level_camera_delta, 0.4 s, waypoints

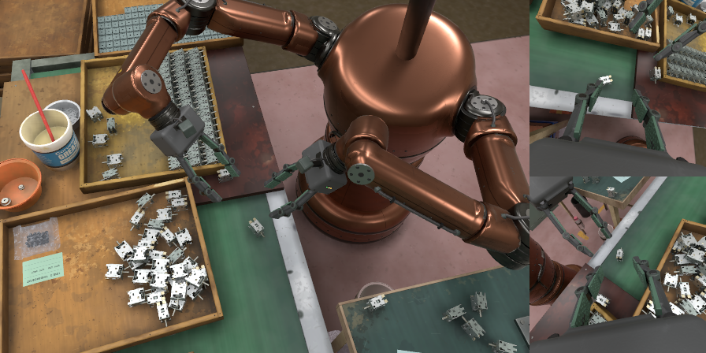R -58 823 494, 59 73 -35, -50 0 -86, 66. L 64 861 478, -60 80 -4, -15 -6 99, 66. Camera 944, 4 85 53, 100 -4 0

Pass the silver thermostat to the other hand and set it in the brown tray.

R500500500 L511515506496460502500
